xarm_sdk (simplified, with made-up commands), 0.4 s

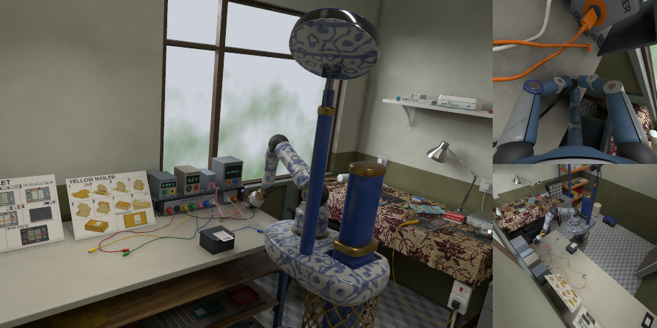R 683 -176 18, 72 -15 -68, 14 -92 36, 11, tips 0 -15 145, 11 6 144, -11 7 145. Base. Camera -877 1141 818, 75 -61 -26, -61 -79 9
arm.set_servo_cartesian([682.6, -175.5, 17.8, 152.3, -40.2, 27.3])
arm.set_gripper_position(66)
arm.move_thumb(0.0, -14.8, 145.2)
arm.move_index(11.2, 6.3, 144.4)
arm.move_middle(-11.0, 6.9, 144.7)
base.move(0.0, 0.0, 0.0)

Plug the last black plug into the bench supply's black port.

arm.set_servo_cartesian([681.3, -177.5, 18.3, 140.3, -48.1, 35.2])
arm.set_gripper_position(0)
arm.move_thumb(0.0, -12.5, 144.5)
arm.move_index(9.2, 5.2, 143.4)
arm.move_middle(-7.4, 2.4, 142.2)
